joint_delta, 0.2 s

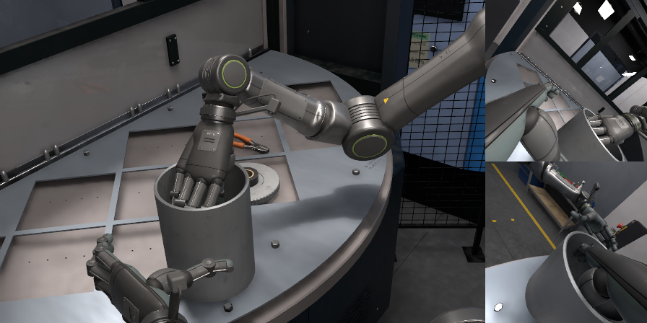R joints 39 20 89 51 -100 -44, 695 -226 150, 3 -5 -100, 39 92 -4, 109, tips 6 23 149, 23 152 124, 3 148 126, -13 153 120, -34 144 105. L joints 52 4 44 89 -67 0, 775 -62 211, -41 -89 -17, -91 42 0, 114, tips 18 44 125, 25 -154 125, 5 -155 126, -15 -155 121, -37 -150 98. Torso joints 883. Camera 690 589 758, -5 -85 -53, -99 9 -6

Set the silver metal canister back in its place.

R490515511527514503505t523414449i503511493m504527482r495519483l493517470 L499500505498499503500t500500500i500500500m500501500r500500500l500500500
